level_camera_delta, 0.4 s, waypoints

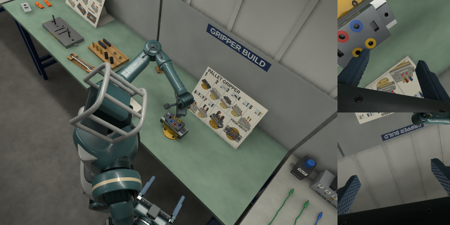R 88 830 254, 51 7 86, -86 -8 51, 110. L 178 1086 783, -3 92 39, -3 -39 92, 72. Base. Camera 1253, 9 82 57, 99 -11 0

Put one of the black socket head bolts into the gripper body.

L505496529497464463500 B500500500
